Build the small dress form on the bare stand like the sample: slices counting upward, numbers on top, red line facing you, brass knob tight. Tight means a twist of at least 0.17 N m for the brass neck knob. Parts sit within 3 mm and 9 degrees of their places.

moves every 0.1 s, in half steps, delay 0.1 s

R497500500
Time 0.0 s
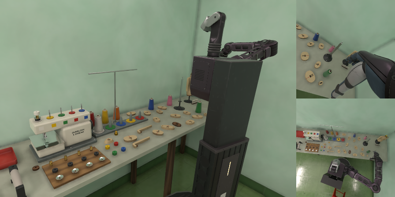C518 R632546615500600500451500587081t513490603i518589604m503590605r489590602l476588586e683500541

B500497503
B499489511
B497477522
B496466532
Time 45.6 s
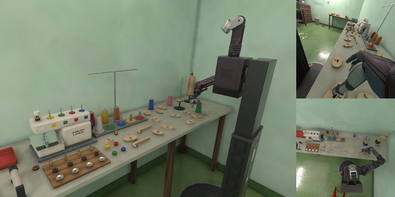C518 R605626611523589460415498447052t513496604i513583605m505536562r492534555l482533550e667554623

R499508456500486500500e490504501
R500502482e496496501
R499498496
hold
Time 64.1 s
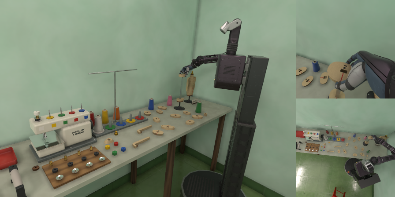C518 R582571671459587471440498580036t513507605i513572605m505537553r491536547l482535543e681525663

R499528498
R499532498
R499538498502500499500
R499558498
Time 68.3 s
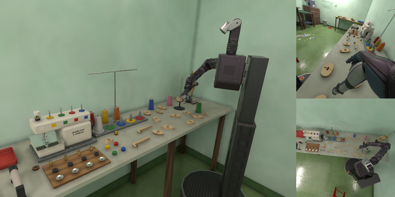C518 R585616614528589463423498436051t513496605i513583606m505537562r492534555l482533550e642542672

R371466517500448500500
R379470535500456500500
R398490539501462502500
R426524533501468502500
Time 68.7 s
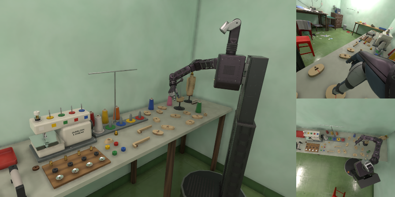C518 R560610618539589475450498413051t513496605i513583606m505537562r492534555l482533550e613545665

R462564520501474502500
R497600505501480502500
R524618494501486502500
R538614488
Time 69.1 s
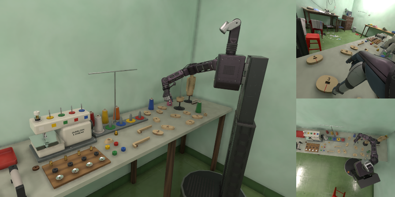C518 R554624622542589482466497406051t513496605i513583606m505537562r492534555l482533550e599554655

R536590487503498500500
R526558490
R513528494
R507512496
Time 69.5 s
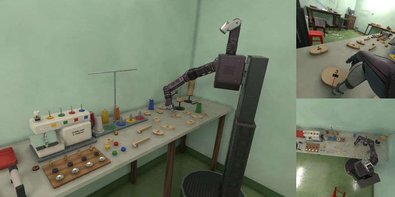C518 R560641620543589483468498405051t513496605i513583606m505537562r492534555l482533550e599565649

R503502497
hold
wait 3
R502498499
hold
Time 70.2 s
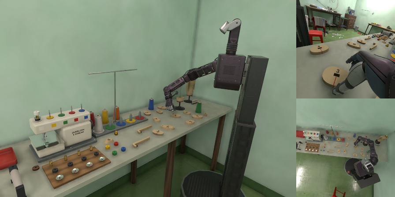C518 R560641620542589484468498405051t513496605i513583606m505537562r492534555l482533550e600565649

R502498499
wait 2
R509518495
R517536493500498500500
R523544490
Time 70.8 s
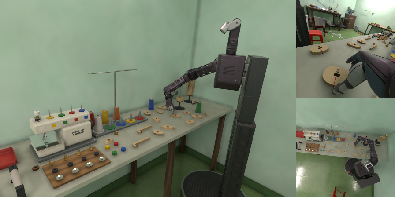C518 R560642620542589484467498405051t513496605i513583606m505537562r492534555l482533550e600565649

R520538493
R513522494
R505508496
hold
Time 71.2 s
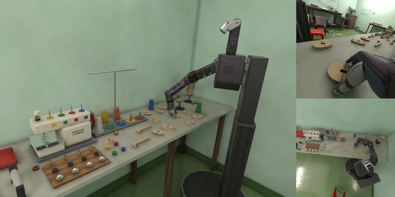C518 R564649619543589484468498405051t513496605i513583606m505537562r492534555l482533550e601570647

hold
hold
R502500499499500498500t500504500i500498500
Ri500498500
R500500497500500497500t500504500i500499499
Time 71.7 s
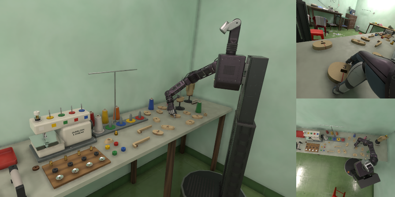C518 R564650619543589483468498405048t513498605i513580606m505537562r492534555l482533550e601570647

R499498498500500497500t500504500i500502499
R499498498499500496500t500504500
Ri500506499
R502500499499500496500t500503500i500508498
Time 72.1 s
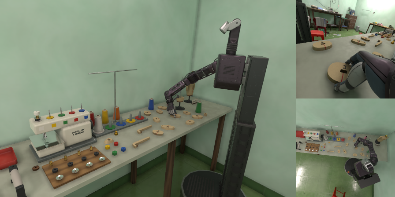C518 R564650619545588483468498405042t513503605i513577607m505537562r492534555l482533550e600571645

Rt500503500
R500500497499500496500t500503500
Rt500503500
hold
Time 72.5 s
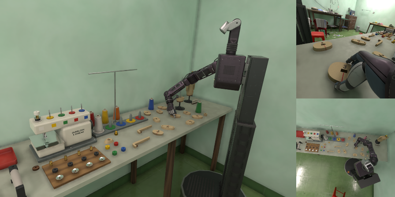C518 R564650619547586482468498405042t513506605i513584606m505537562r492534555l482533550e599572644

Rt500502500
Ri500498501
Rt500506500i500493502m500500499r500500498l500500499
Rt500512499i500487502m500500497l501500498
Rt500513499i500487502r500500497
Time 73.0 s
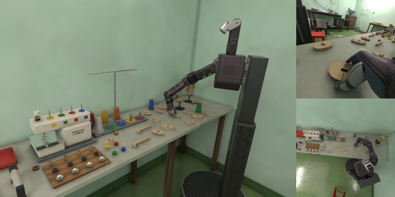C518 R564650619548586482468498405036t513509605i513580607m505537561r492534554l482533549e598572643

Rt500512499i500488501m500500497l501500498
Rm500500497r500500498l500500498
Rt501512499r500500498l500500498
Rt501513498i501489500m500500497r500500498l500500498
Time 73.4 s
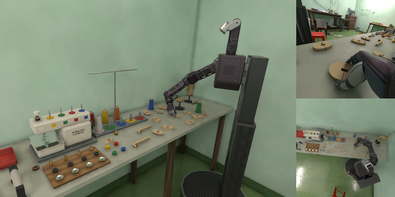C518 R564650619547586482468498405033t513511605i513576607m505537558r492534552l483533547e598572643

Rr500500498
Rt500513498m500500498r500500498l500501498
Rm500500498r500501498
hold
hold
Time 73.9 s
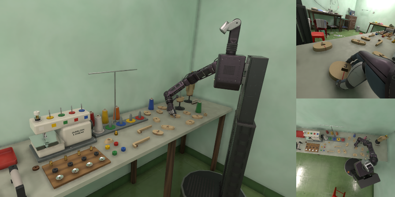C518 R564650619548586482468498405033t513511605i513578606m505537554r492534549l482534544e598572643

R509480492500508500500
R521466482500516500500m500501499r500501499l500501499
R540472470500530500500
R552488462500542500500
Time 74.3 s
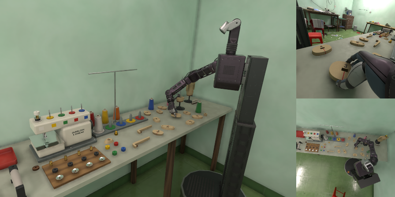C518 R567646616546586479461498408034t513511605i513578606m505538553r492535548l482534543e602569649

R553494469500554500500
R549490483500562500500
R540484500500568500500
R532476512500570500500
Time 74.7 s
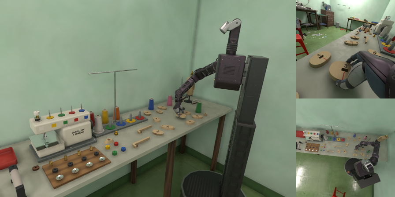C518 R576644611535586464430498429034t513511605i513578606m505538553r492535548l482535543e619565661

R526472520498570501500
R520468525498572501500
R518466529500572500500
R515464532500572500500
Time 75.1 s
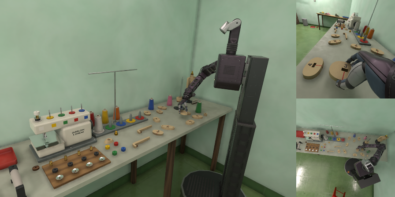C518 R580638615513586451404498471034t513511605i513578606m505538552r492535548l482535543e636558668

R512458535500570500500
R510450539500570500500e552458510
R511436546500570500500e571464505
R512424553502568499500e582464500
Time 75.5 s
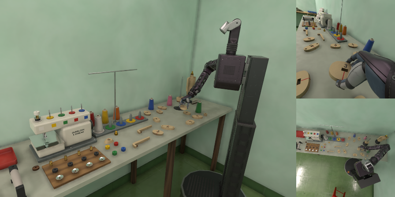C518 R582628625486586451403498525034t513511605i513578606m505538552r492535548l482535543e649546671

R510408557502564499500t502512498r499501499
R507396563502558499500
R505394560500546500500
R502398554500534500500
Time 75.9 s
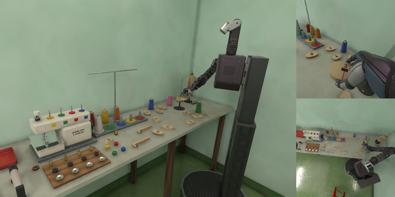C518 R584608637468587461421498561034t514511604i513578606m505538552r491536547l482535543e666537670

R501402550500524500500
R498404549500520500500
R497402551500516500500
R498398552500512500500
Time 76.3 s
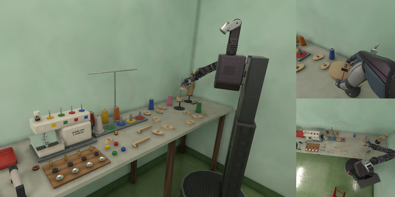C518 R584591647463587466430498572034t514511604i513578606m505538552r491536547l482535543e676533666

R498394555498512501500
R496392559498512501500
R497398564500512500500
R497414564500512500500
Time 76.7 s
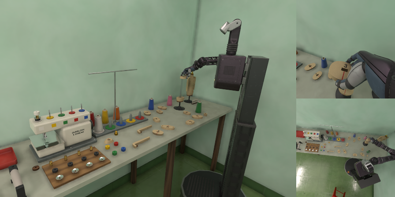C518 R584567661460587470437498578034t514511604i513578606m505538552r491536547l482535543e683530662

R497454554500512500500
R497498540500508500500
R497530524
R498540510500502500500
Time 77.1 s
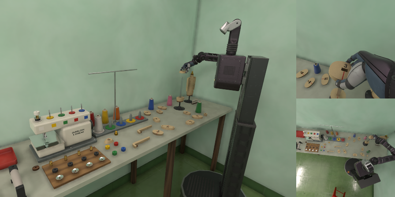C518 R583562669459587472442498581034t514511604i513578606m505538552r491536547l482535543e683530662

R497530500
hold
hold
R500500497
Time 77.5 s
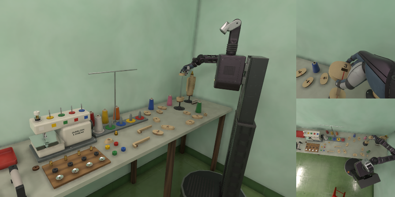C518 R583567670458586472442499581034t514511604i513578606m505538552r491536547l482535543e683530662

Rt500513499
R499506498
R496516495503500497500
R496524495
R496528495
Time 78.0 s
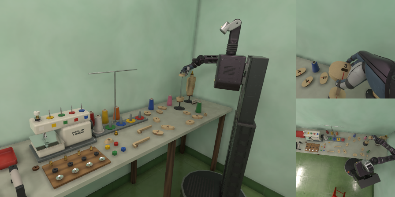C518 R583569670459587473442498582034t513511605i513578606m505538552r491536547l482535543e683530663

R497530497
R499530498
R499534498
R499544498
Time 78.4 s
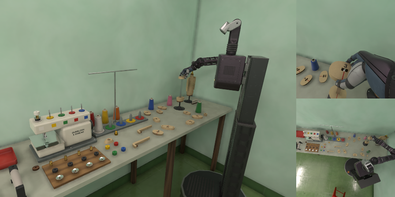C518 R583577670459587473442498581034t513511605i513578606m505538552r491536547l482535543e682530663

R499560498
R499580498
R500594497
R499600498
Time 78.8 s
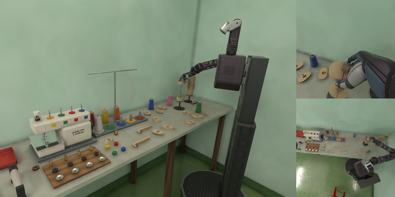C518 R583589670459587473442498581034t513511605i513578606m505538552r491536547l482535543e679531664

R499600498
R500600497
R500592497
R500580497
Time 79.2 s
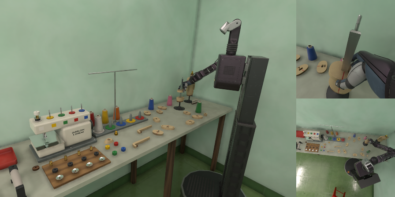C518 R583609670459587473442498581034t513511605i513578606m505538552r491536547l482535543e672534668

R499562498
R499544498
R499526498e477506507
R499510498
